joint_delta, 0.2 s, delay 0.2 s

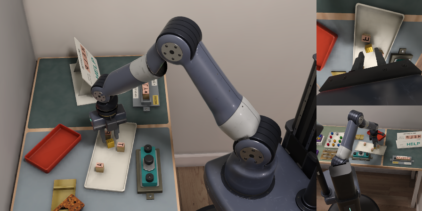R joints 47 47 86 0 47 45, 379 -345 55, 0 1 -100, -100 5 0, 34. Torso joints 506. Base. Camera 670 630 1252, -30 -63 -72, -91 42 2

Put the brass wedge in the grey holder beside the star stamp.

R501523498500479499500 B500500500
